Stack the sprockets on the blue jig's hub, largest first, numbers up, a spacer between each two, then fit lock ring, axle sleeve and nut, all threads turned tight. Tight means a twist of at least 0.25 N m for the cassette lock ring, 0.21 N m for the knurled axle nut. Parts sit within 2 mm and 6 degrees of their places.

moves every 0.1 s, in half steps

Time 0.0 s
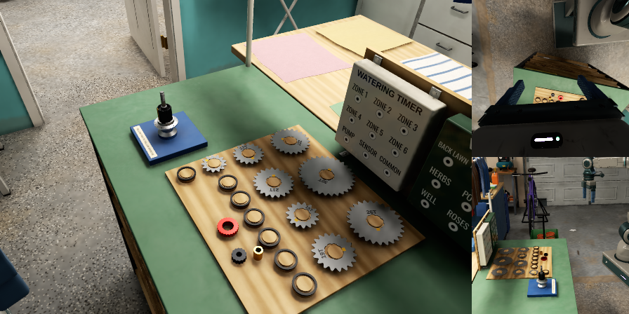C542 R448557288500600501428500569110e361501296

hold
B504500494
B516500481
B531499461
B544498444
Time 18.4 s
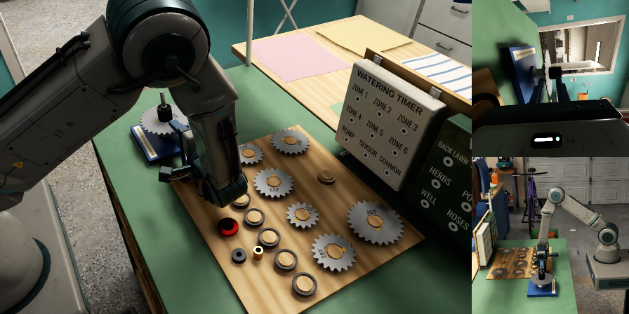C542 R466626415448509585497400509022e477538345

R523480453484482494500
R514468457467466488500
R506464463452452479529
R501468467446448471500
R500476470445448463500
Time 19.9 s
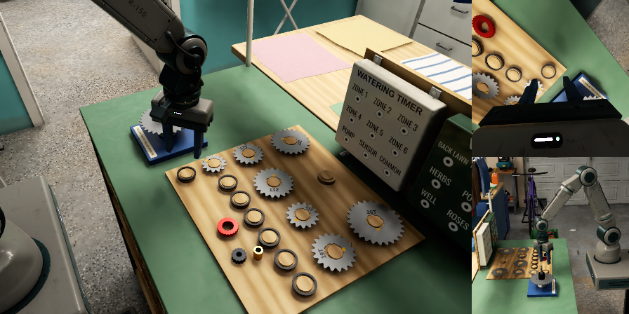C542 R473625393494600499404495527051e430507353

R502560499502496490500
R498534501
hold
hold
R499500498
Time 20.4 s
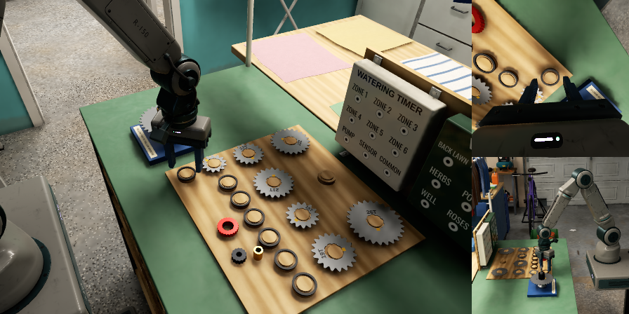C542 R474636394501600500403501524051e433509357

hold
hold
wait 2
R500512500
R500522500
R499526498
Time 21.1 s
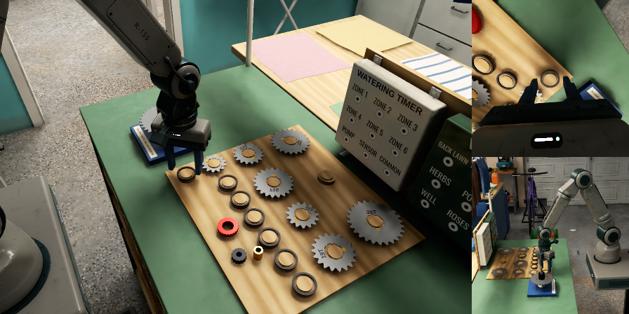C542 R473638393501600500403500524051e434510358

R500518500
R499510498
hold
hold
R500498500500500500482
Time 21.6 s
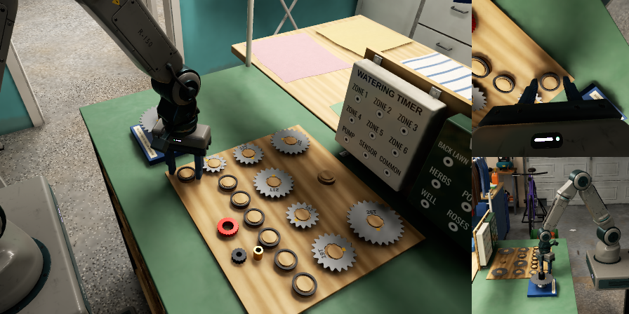C542 R473641393501600500403501524051e435511359

hold
hold
hold
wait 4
R500480500
R500454500
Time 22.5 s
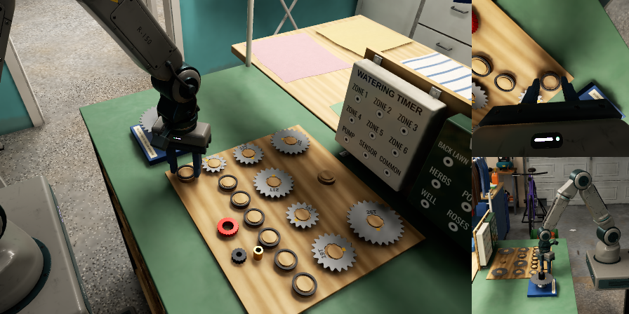C542 R473640393500600500403500524043e435511358

R503416501
R501388502
R496370510
R489372524
R477396553
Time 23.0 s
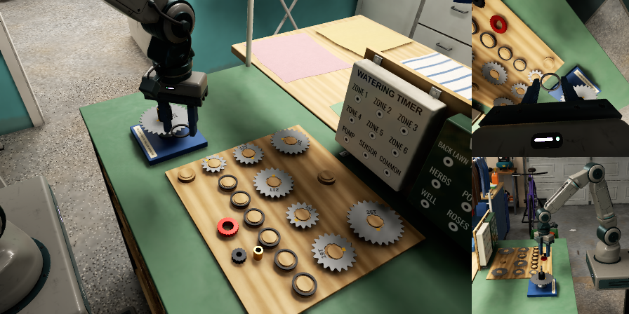C542 R472609396501600501403501524043e421503346

R465428582
R454466611
R448494622
R450518613
R459534592e511524567
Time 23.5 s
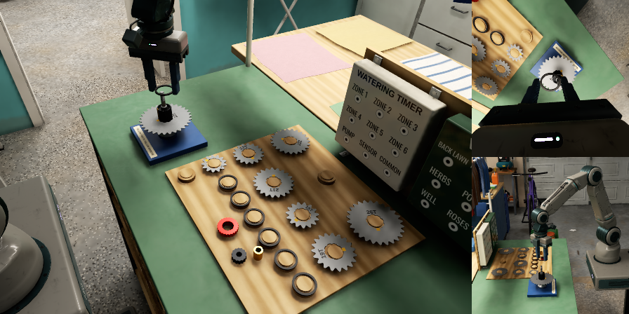C542 R461605423501600499403501524043e421505355

R476556556
R488570529
R497564508
R501544502
R499522498
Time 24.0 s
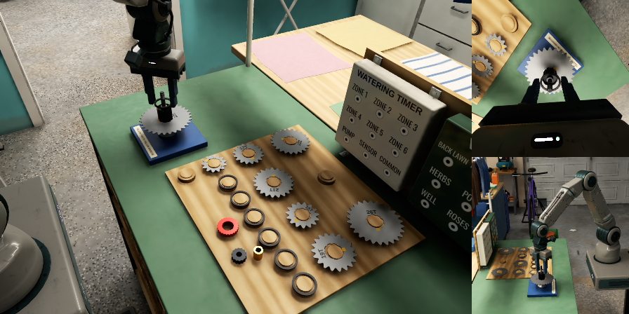C542 R459618429500600500403500524043e425510365

hold
hold
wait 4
R502502499
R502506499
R502510499
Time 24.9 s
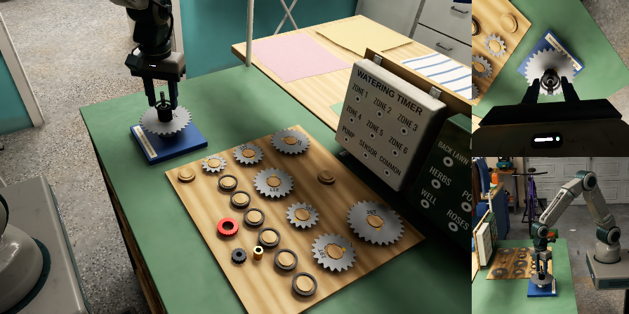C542 R459619429500600500403500524043e425510365

R500512500
R500512500
R500512500
R500510500
R500510500
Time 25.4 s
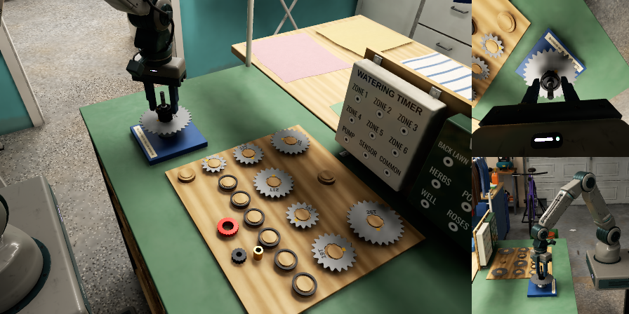C542 R459622429500600500403500524043e426511367

R500512500
R500512500
R500512500
R500512500
R500512500
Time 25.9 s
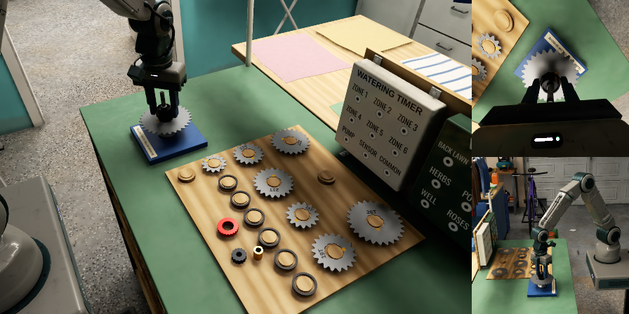C542 R459625429501600500403500524043e427512368

R500510500
R500510500
R500512500
R500510500
hold
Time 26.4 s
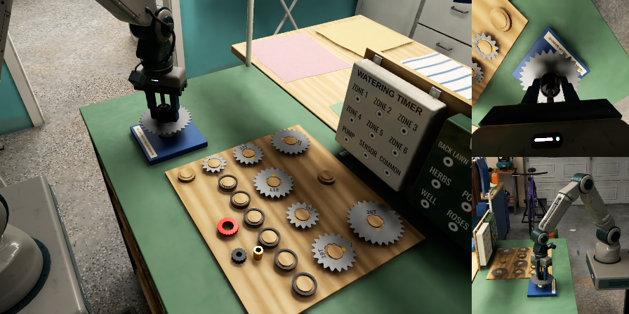C542 R459628429501600500403500524043e427513370

hold
R500502500500500500510
R500502500500500500509
hold
hold
R500498500
